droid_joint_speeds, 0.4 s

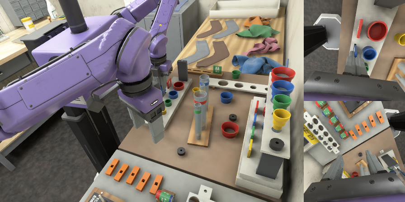R joints 143 72 60 116 -22 -127 27, 413 -315 238, 0 0 -100, -87 50 0, 59. L joints 120 35 64 136 -55 -79 17, 311 77 69, 0 -1 -100, 99 -14 0, 5. Torso joints 719. Base. Camera 579 -599 583, -35 70 -63, 93 32 -16

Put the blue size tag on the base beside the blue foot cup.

[0.00, 0.00, 0.00, 0.00, 0.00, 0.00, 0.00, 0.37, -0.03, 0.01, 0.00, 0.01, -0.03, -0.01, 0.01, 1.00, 0.000, 0.000, 0.000, 0.000]
